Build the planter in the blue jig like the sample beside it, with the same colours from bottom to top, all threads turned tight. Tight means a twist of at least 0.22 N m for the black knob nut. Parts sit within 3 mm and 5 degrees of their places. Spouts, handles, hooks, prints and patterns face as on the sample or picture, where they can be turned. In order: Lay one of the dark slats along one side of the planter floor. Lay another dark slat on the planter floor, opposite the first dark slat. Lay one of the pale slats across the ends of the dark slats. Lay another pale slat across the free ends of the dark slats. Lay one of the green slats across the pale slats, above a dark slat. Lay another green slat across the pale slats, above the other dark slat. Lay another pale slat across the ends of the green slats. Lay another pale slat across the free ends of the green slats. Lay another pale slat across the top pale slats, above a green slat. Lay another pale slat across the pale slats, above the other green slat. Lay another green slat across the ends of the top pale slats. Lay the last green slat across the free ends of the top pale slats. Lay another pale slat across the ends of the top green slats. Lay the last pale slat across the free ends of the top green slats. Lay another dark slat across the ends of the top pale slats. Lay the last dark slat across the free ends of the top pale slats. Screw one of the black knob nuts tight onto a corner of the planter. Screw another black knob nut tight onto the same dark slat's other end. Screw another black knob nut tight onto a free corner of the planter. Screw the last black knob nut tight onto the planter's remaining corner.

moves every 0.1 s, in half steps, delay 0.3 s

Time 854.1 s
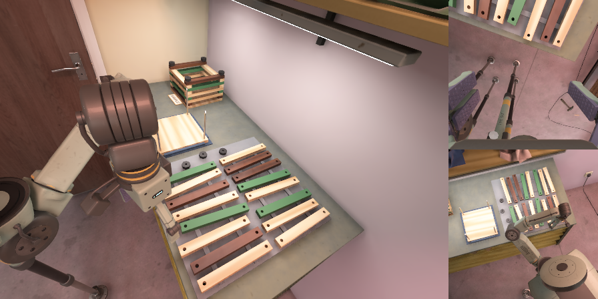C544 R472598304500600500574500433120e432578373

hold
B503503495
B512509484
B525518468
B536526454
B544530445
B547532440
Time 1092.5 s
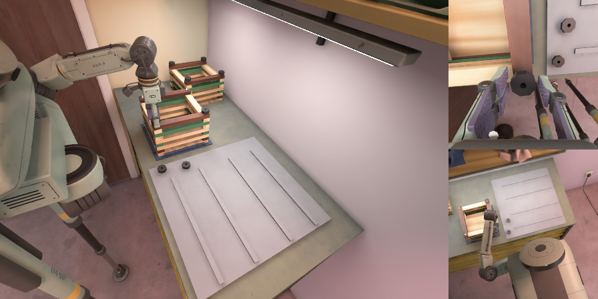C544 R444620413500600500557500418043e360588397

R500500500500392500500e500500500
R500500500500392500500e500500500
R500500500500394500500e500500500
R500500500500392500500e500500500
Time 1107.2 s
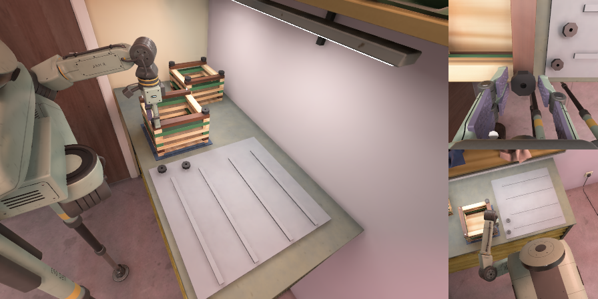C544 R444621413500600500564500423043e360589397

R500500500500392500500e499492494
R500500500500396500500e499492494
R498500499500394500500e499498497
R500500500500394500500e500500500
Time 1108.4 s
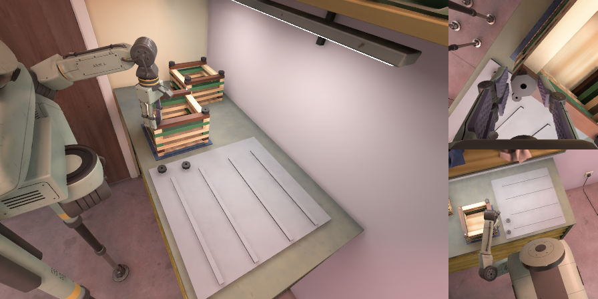C544 R444621413500600500528500596041e360588396

hold
hold
R500500500500524500500
R500500500500552500500e500510507
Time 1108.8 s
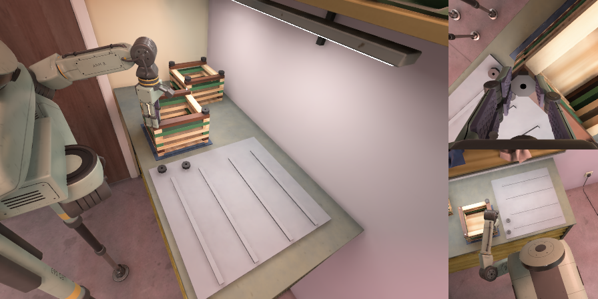C544 R444621413500600500523500597032e360587396

R500500500500578500500e499514509
R500500500500594500500e502516511
R501500498498604499500e502514508
R501500498498606499500e501506503
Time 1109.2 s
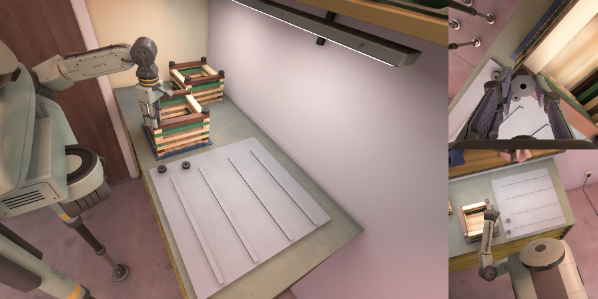C544 R444621414500600500547500588032e360589398

R499500497498606499500e498500499
R499500497498606499500e498498499
R499500497498606499500e499504502
R499500497500606500500e501506503
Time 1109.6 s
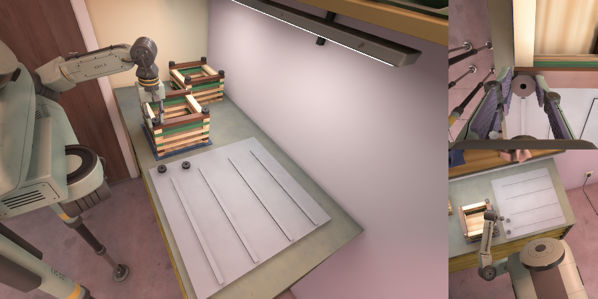C544 R444621414500600500595500530032e361591399

R498500499499606502500e499496497
R498500499499606502500e498494496
R498500499499606502500e500500500
R498500499499608502500e501504503
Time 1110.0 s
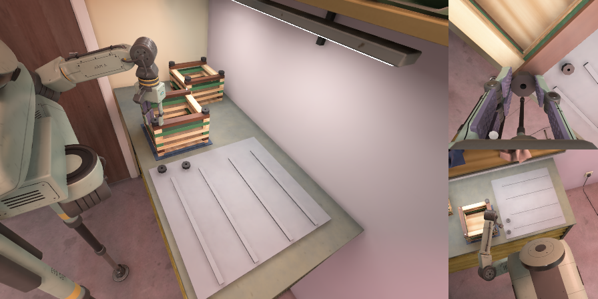C544 R445621414500600501589500454032e361591399

R498500499499606502500e498498499
R498500499499608502500e498494496
R498500499499606502500e500500500
R497500501499606502500e501502503
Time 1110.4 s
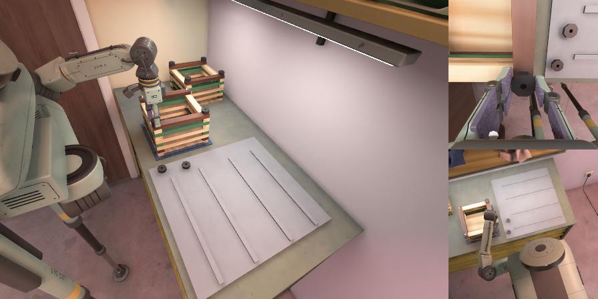C544 R445621413500600500530500404032e361591399

R497500501499606502500e498496499
R497500501500604500500e498496496
R497500501500604500500e500502500
R497500501502606501500e502502501
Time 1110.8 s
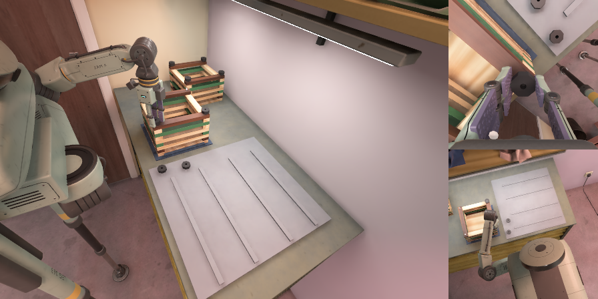C544 R445621413501600500453500412032e360591399

R497500501502608501500e499496497
R499500502500608500500e499494497
R499500502500606500500e500500500
R499500502500606500500e501504503
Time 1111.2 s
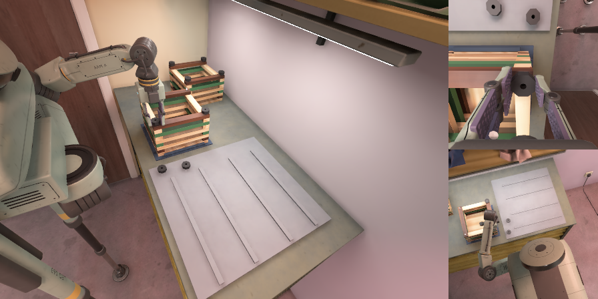C544 R445621413500600500404500471032e360591398

R499500502500608500500e501506503
R499500502500602500500e503512509
R499500502500588500500e508524517
R500500500500568500511e504518512
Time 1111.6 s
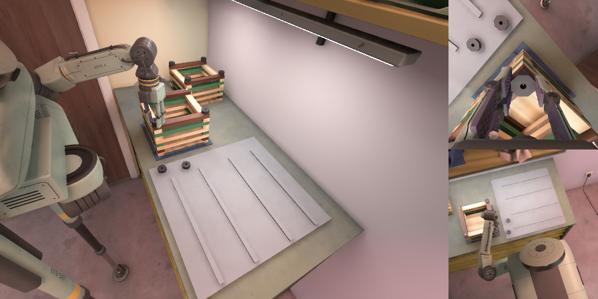C544 R444621413500600500412500547032e361591399

R500500500500540500500
R500500500500518500500e502500501
R500500500500508500500
hold
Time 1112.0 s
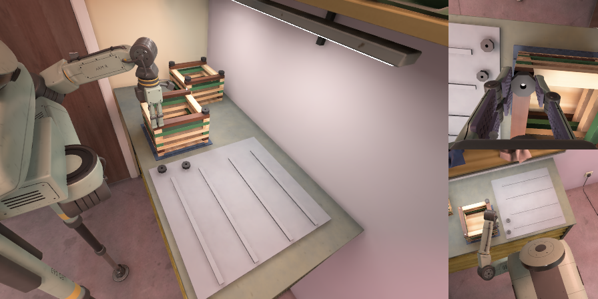C544 R444621413500600500452500588034e362594401

hold
hold
hold
R500500500500474500500
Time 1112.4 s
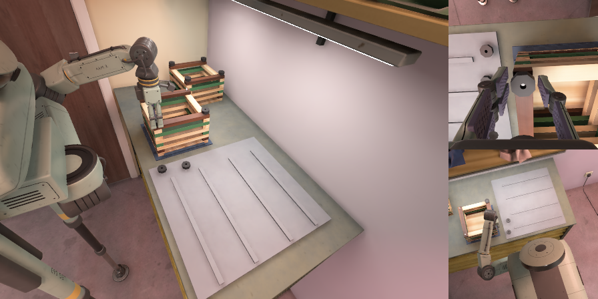C544 R444621413500600500457500590043e362594401

R500500500500448500500e492472480
R500500500500424500500
R500500500500404500500e493472478
R500500500500394500500e497488491
R500500500500394500500e498500499
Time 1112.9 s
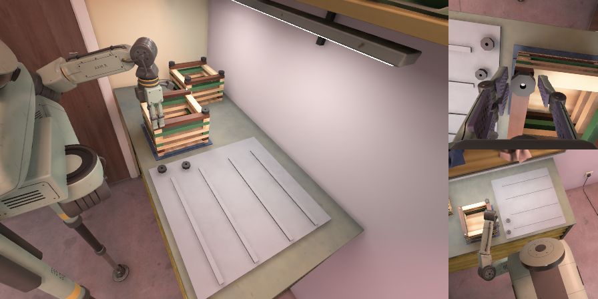C544 R444621413500600500429500571043e360590398

R500500500500396500500e499504502
R500500500500394500500e499504502
R500500500500394500500e500500500
R500500500502394501500e500500500
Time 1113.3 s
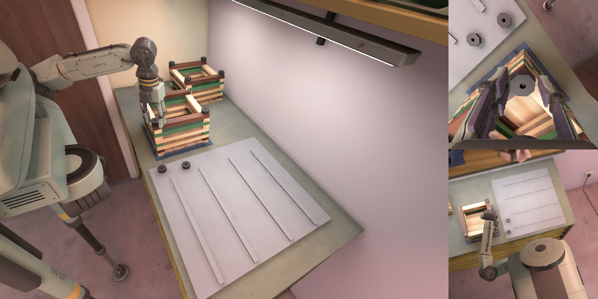C544 R444621413500600500400500500043e360588397

R500500500502394501500e503500502
R500500500500392500500e502500501
R500500500500392500500e499502502
R500500500500396500500e500500500
